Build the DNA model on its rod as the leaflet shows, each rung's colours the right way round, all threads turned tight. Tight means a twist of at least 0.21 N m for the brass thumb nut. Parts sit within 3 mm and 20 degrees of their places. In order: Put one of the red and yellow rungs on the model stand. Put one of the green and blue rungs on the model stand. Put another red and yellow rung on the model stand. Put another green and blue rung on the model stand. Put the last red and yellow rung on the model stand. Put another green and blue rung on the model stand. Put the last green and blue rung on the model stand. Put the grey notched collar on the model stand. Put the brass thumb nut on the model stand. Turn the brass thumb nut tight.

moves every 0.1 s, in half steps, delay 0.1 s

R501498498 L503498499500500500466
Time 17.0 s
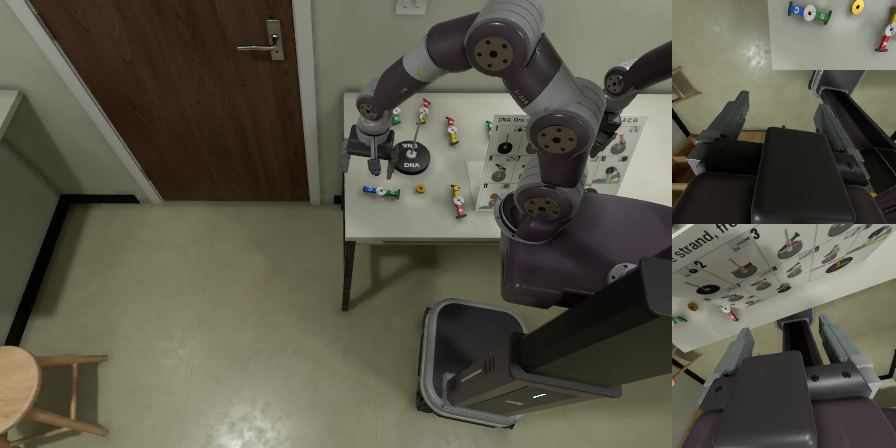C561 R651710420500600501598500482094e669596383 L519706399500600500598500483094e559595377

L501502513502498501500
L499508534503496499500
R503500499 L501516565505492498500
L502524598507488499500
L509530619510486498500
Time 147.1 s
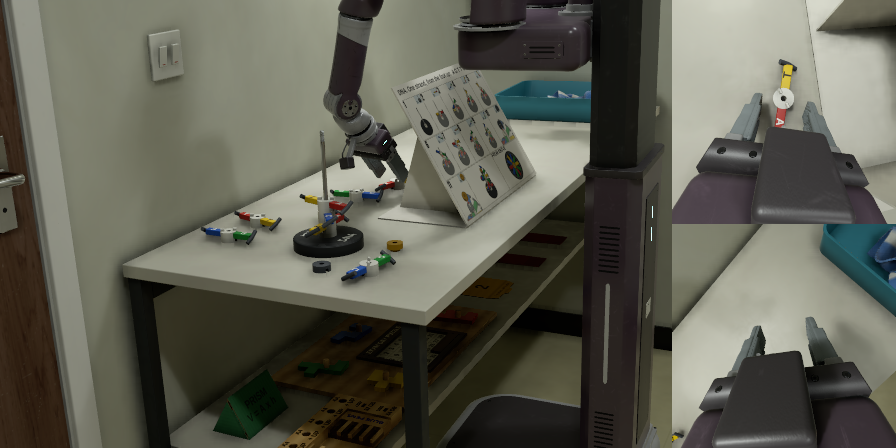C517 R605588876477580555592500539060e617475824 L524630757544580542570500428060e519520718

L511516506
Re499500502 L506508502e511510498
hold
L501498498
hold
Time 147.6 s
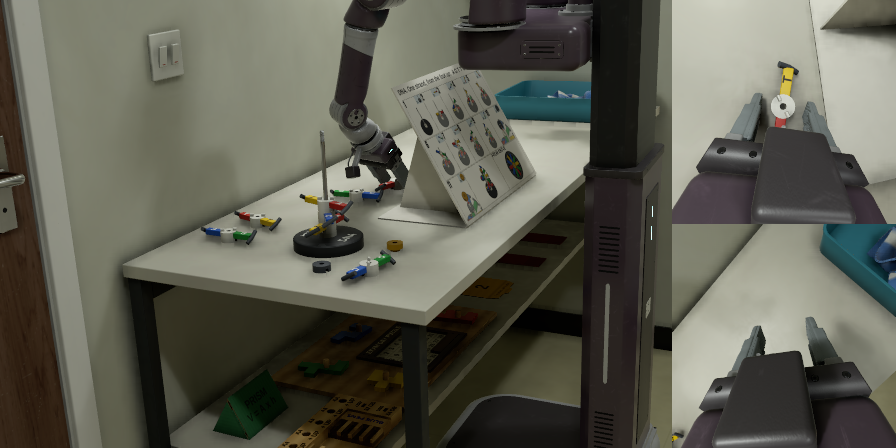C517 R605588876477580555592500539060e617475825 L526635759544580542570500428060e521524719

hold
hold
L501498498500500500460
L501498498500500500460
L501498498500500500460
L501498496500500500470
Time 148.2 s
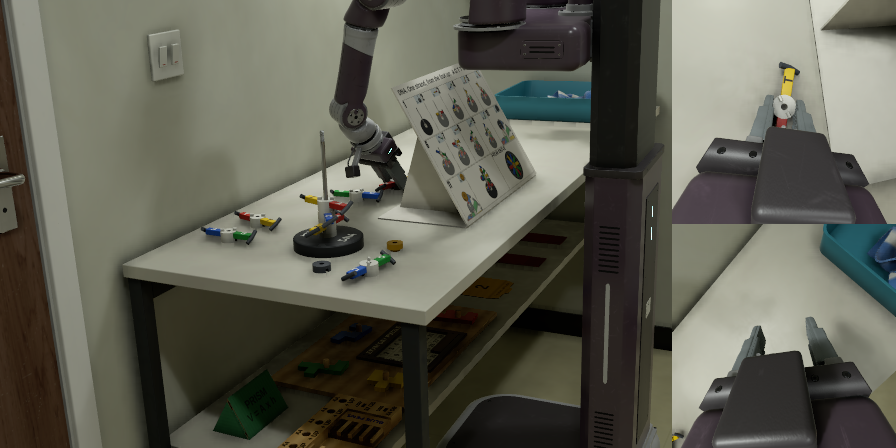C517 R605588876477580555592500539060e617475825 L526635759544580542570500428030e521524719

hold
hold
L499490497500498500500
L495472496
L486450486501490498500
L472426472501478496500
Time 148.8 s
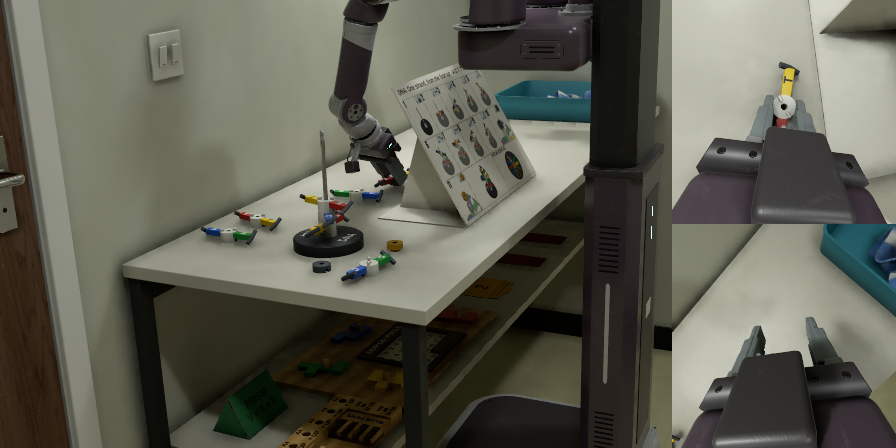C517 R605588876477580555592500539060e617475825 L524629758542580544572500431030e520519717

L457414454500464494500
L447414437500450494500
L440418422500442494500
Re501500498 L438422415500438494500e497422422
L438424410498436493500
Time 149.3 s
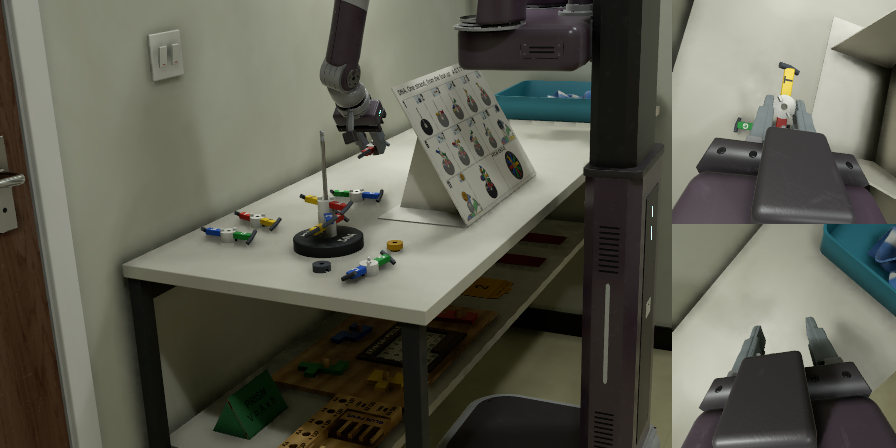C517 R605588876477580555592500539060e617475825 L512609743524578558594497465030e520501703

L441428407498436495500
L444430404499436497500
L443428402500434500500
L446428399497436501500
L450432394497436501500
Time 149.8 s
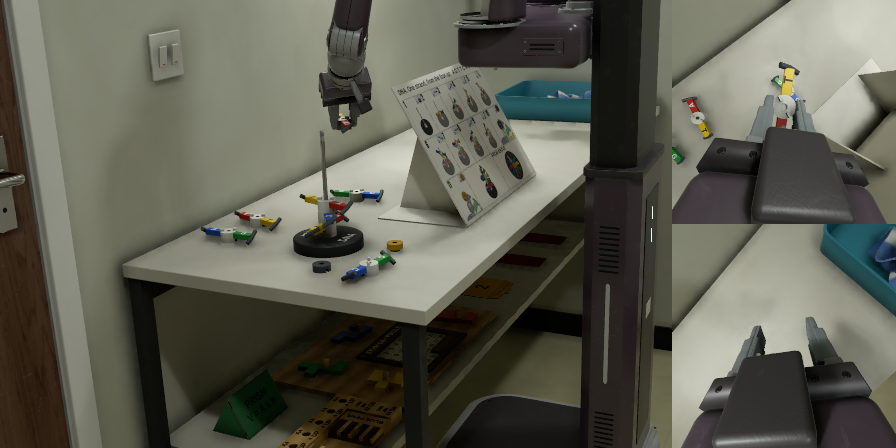C517 R605588876477580555592500539060e617475824 L495588716485578561595495529030e528478681

L452438388499436502500
L457444381497436503500
L465452376497434503500
L474462371496432500500
L483474368496434500500
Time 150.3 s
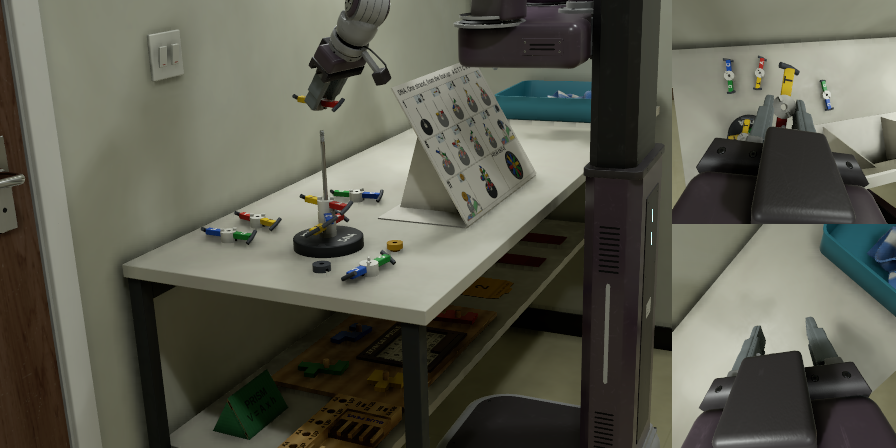C517 R605588876477580555592500539060e617475824 L486575688455578543567497574030e538468673

L495484372496436500500
L504494388496446499500
L507502413496458499500
L506508438496470499500
L506512462498482499500
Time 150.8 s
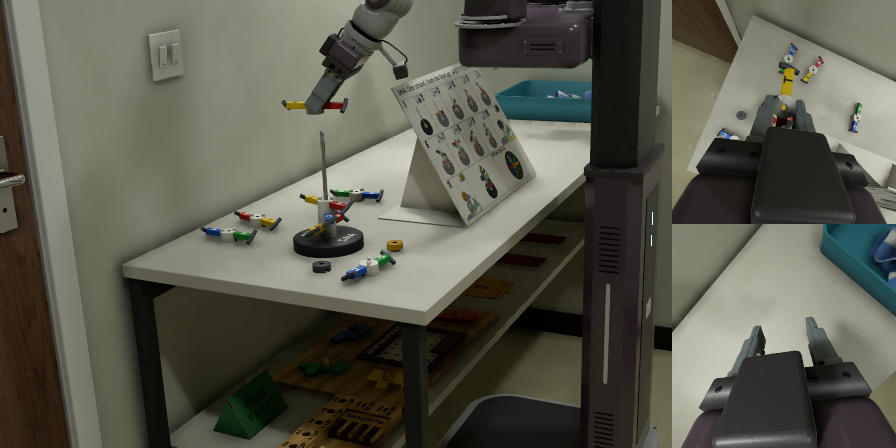C517 R605588876477580555592500539060e617475824 L486572659441579515523499597030e545465668

L504514478498490499500
L502512488
hold
L501502498
hold
